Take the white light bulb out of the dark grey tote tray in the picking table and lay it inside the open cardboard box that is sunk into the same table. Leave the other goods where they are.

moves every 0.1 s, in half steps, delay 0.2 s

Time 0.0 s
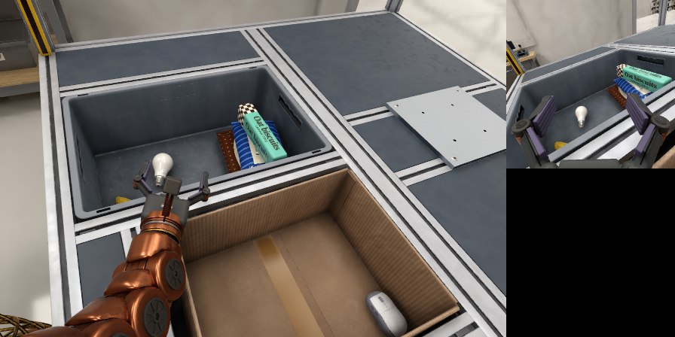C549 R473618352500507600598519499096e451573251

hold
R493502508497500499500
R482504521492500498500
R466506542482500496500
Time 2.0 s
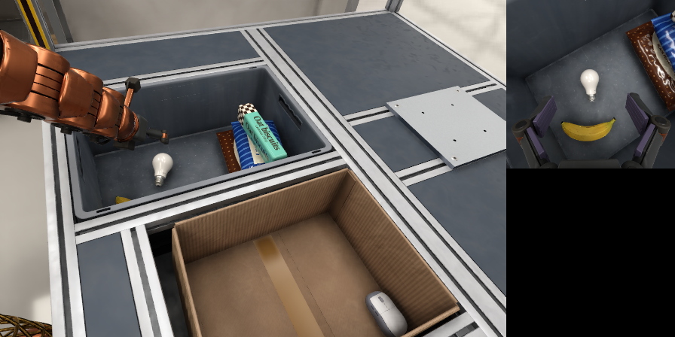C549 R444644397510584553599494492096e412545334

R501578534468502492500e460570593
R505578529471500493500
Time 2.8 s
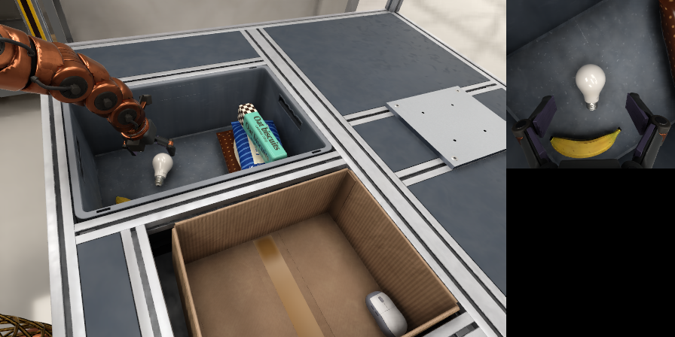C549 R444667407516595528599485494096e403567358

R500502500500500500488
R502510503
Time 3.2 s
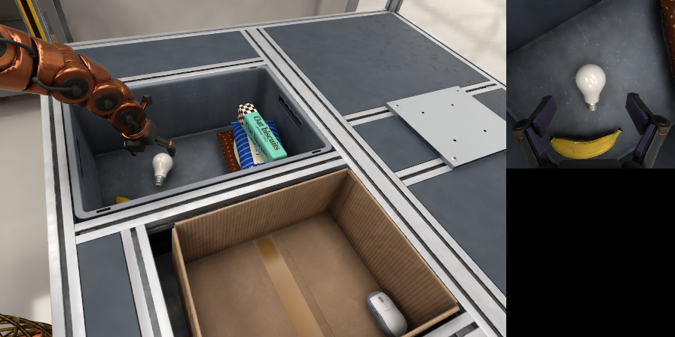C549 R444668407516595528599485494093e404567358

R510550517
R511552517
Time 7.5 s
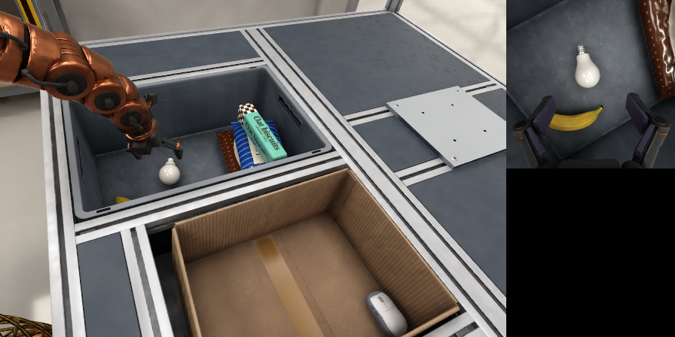C549 R452659395515595527599485498096e409556349

R502522503
hold
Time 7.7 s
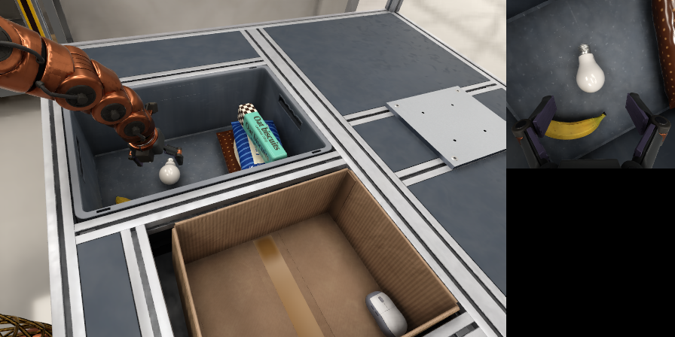C549 R452666397514595528599485502096e412562352

hold
hold
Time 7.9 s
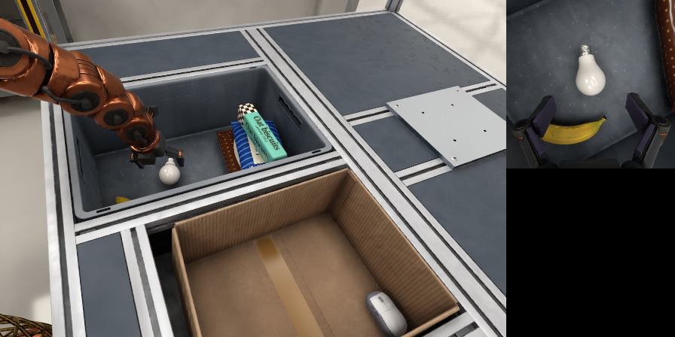C549 R452667397514595528599485502096e413562352

R501516506499500498488
R504532511
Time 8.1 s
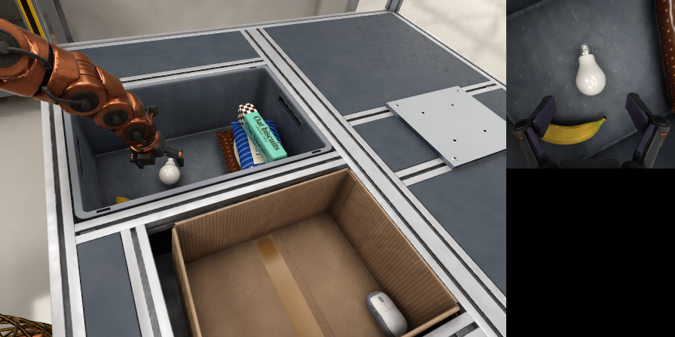C549 R452667397514595528599484502096e413562352

R508546514
R510550515
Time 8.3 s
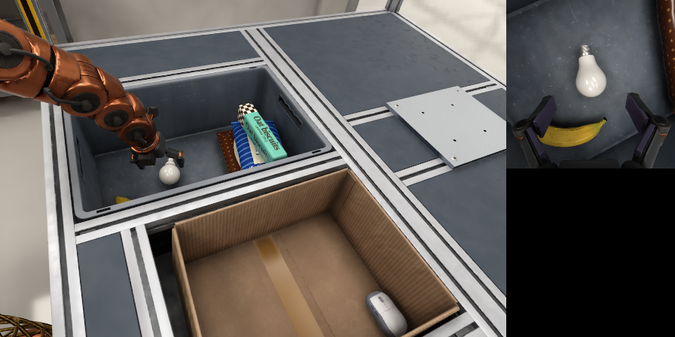C549 R452671398515595527599484503092e413566354

R511550517
R510546515
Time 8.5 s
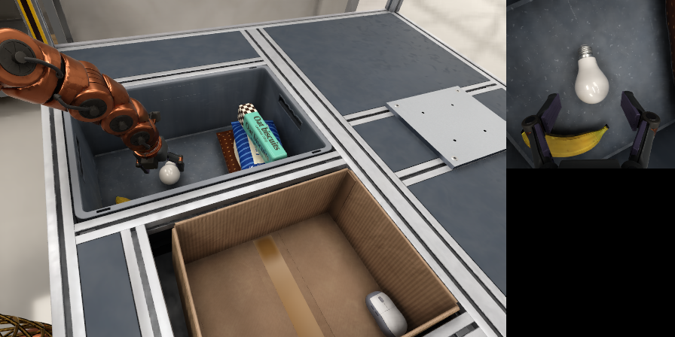C549 R453676400515595527599484503084e415570356

R508536510
R504522507
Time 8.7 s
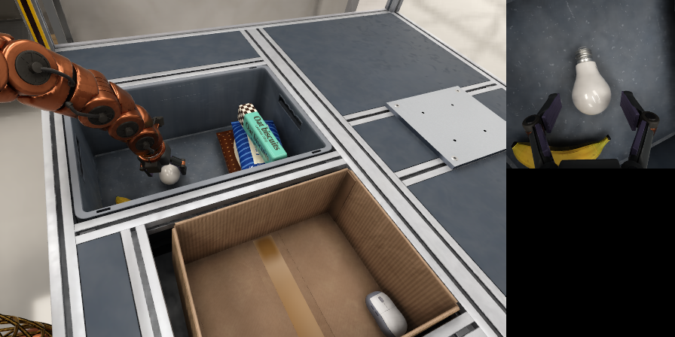C549 R454682401515595527599484503084e417575358

R502510503
R500504500
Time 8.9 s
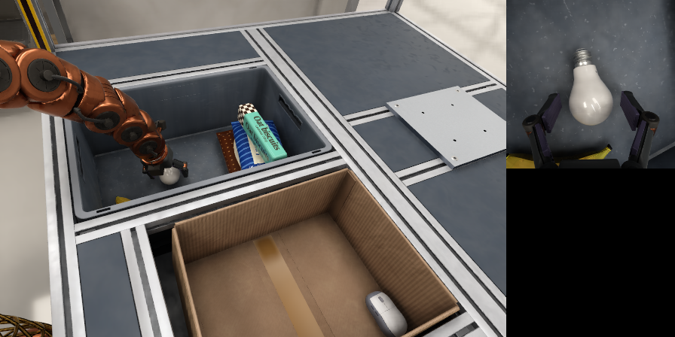C549 R454684402515595527599484503084e418577358

hold
hold
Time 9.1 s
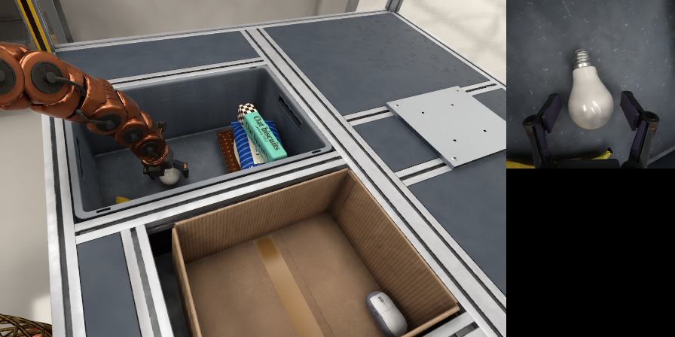C549 R454685402515595528599484502084e419577358

R500500500500500500471
hold
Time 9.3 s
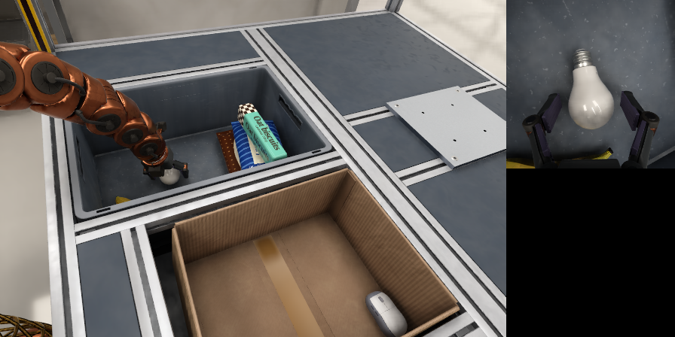C549 R454685402515595528599484502084e418577358

hold
hold
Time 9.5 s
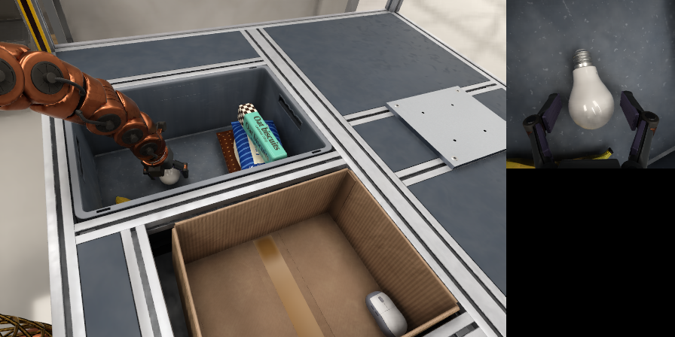C549 R454685402515595528599484502079e418577358

hold
hold
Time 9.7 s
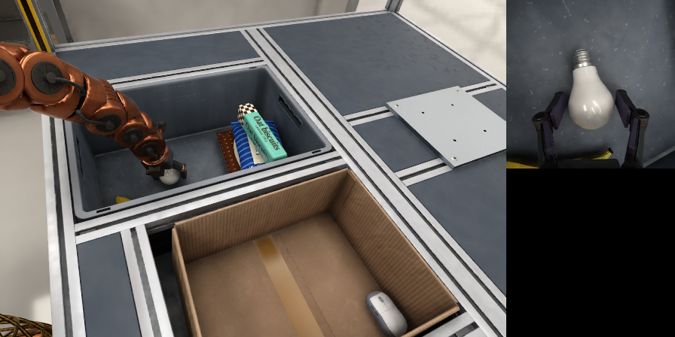C549 R454685402515595528599484502062e418577358

hold
hold
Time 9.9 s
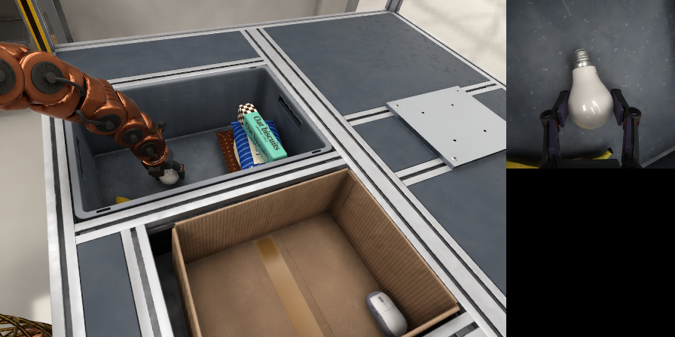C549 R454685402515595528599484502058e418577358

R503484496
R502466492
R503440485
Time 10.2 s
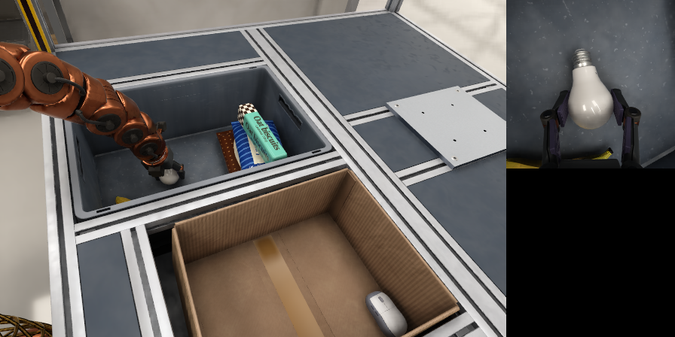C549 R454685402515595528599484502058e418576358

R507420480
R510402476498504501500
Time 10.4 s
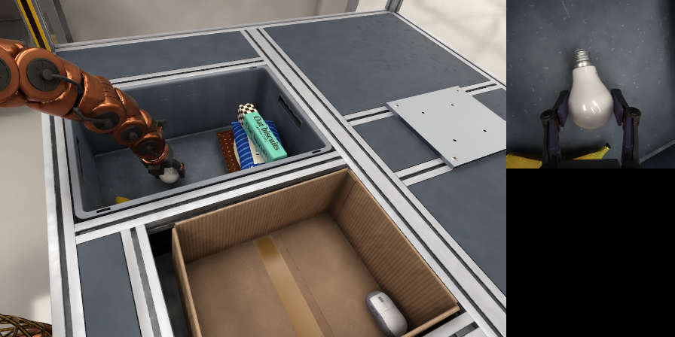C549 R454680401515595528599484503058e417572356

R511398475498506501500
R510394474500510500500
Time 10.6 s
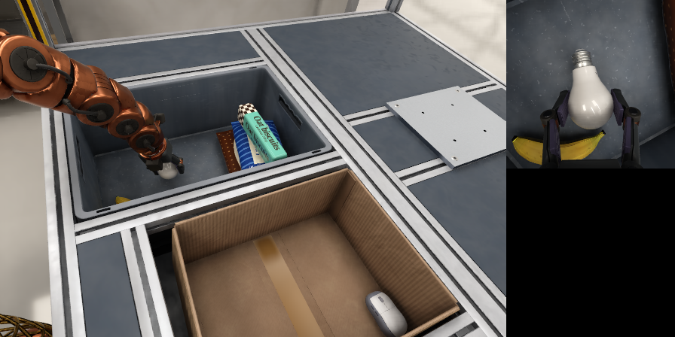C549 R455671399515595528599484502058e415564352

R513394474500512500500
R512394473498514501500
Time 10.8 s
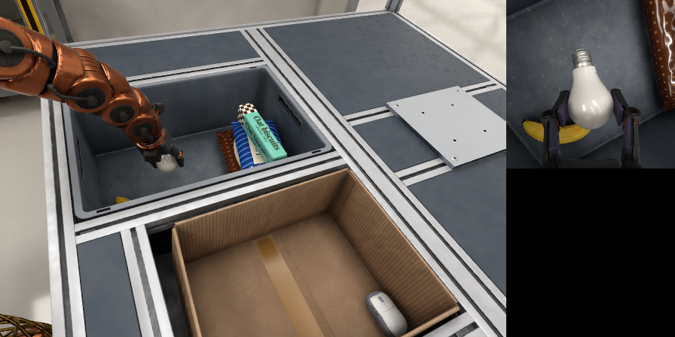C549 R456659396516595528599484500058e412557348

R517398468498516501500
R523402460498516501500
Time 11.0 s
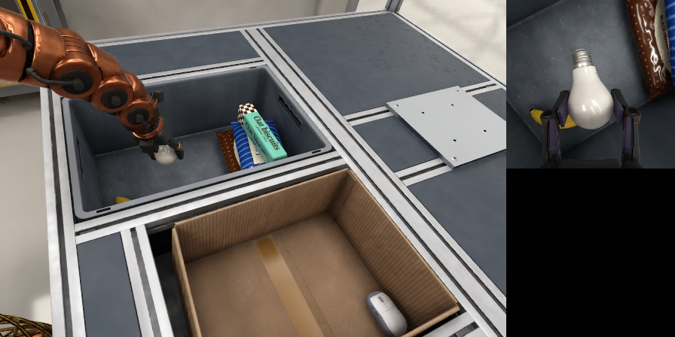C549 R457648393517595528598483495058e409550345

R533408452500516500500
R541416445500516500500
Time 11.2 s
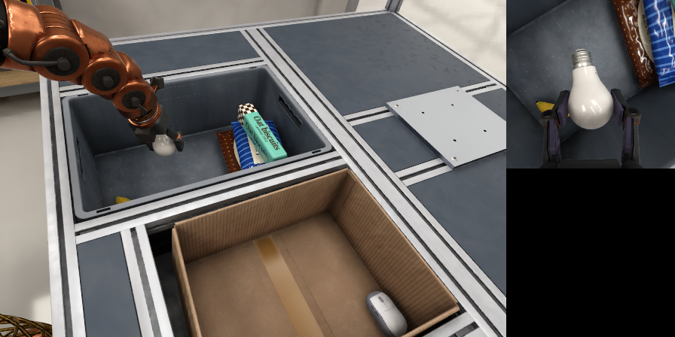C549 R459637389519595526598483489058e407544340

R548422439500518500500
R555436430498518501500
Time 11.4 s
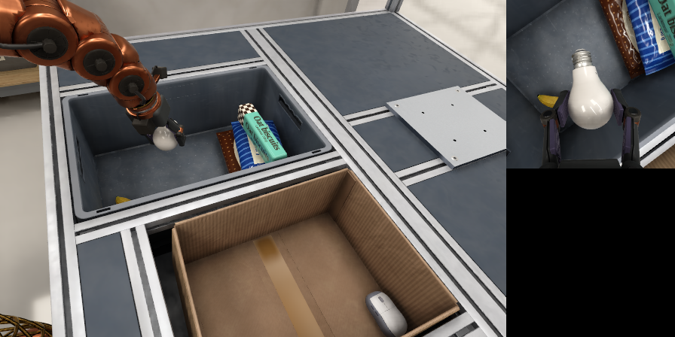C549 R461630385520595526597484485058e407541338

R563448424499518498500
R565462420499520498500
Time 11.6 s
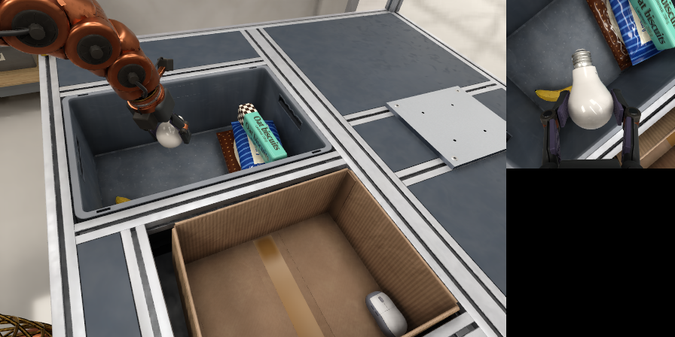C549 R467620377522595524596484477058e409535331

R569470418500520500500
R571480417500518500500
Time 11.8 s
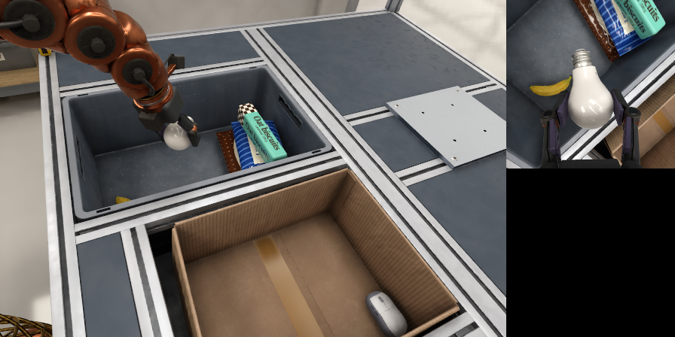C549 R474615369524594523594483471058e412533326

R572488416499518498500
R572494419499518498500
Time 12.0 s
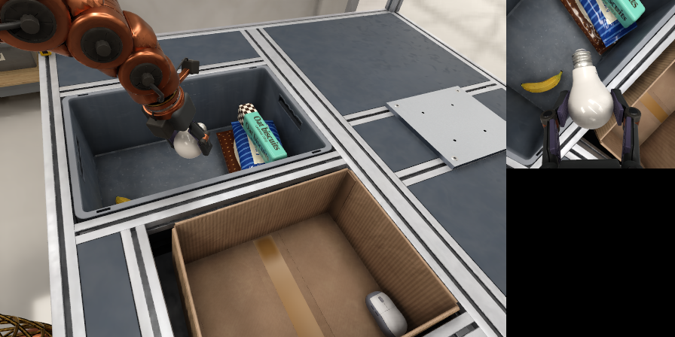C549 R482612360525595521592484464058e417531321

R573500421499518498500
R573510421501518497500
